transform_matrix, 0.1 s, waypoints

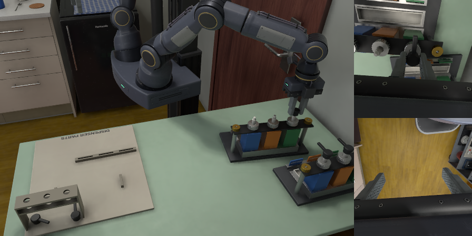R 251 -280 304, 0 0 -100, 0 100 0, 110. L -217 672 173, 0 1 -100, -94 33 0, 24. Base. Camera 510 1196 775, -37 -69 -62, -88 47 1
right matrix: -1.000 0.000 -0.001 0.251 0.000 1.000 0.001 -0.280 0.001 0.001 -1.000 0.304; gripper: 0.110
left matrix: -0.332 -0.943 0.000 -0.217 -0.943 0.332 0.014 0.672 -0.014 0.005 -1.000 0.173; gripper: 0.024
base: 0.000 0.000 0.000

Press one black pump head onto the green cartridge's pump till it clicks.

right matrix: -1.000 0.000 0.000 0.251 0.000 1.000 0.001 -0.280 0.000 0.001 -1.000 0.304
left matrix: -0.327 -0.945 -0.003 -0.217 -0.945 0.327 -0.004 0.670 0.005 0.002 -1.000 0.155; gripper: 0.000
base: 0.000 0.000 -0.001
